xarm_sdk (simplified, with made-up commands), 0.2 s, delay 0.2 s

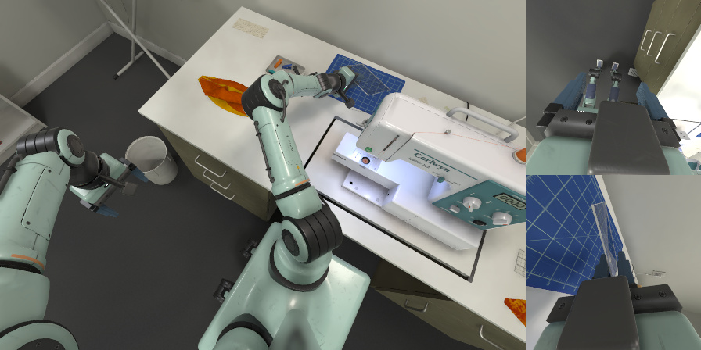R 44 -811 66, -39 -83 -40, -17 -36 92, 18. L 363 -22 215, 0 0 -100, 0 -100 0, 94. Camera -14 -48 781, 20 -32 -93, -85 -53 0
right.set_servo_cartesian([44.0, -811.2, 66.4, 113.6, 0.0, -24.9])
right.set_gripper_position(167)
left.set_servo_cartesian([362.8, -21.7, 215.3, -180.0, 0.0, 0.0])
left.set_gripper_position(850)

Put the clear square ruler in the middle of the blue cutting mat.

right.set_servo_cartesian([44.0, -811.2, 66.4, 113.7, 0.0, -24.9])
right.set_gripper_position(846)
left.set_servo_cartesian([362.8, -21.6, 215.3, -180.0, 0.0, 0.0])
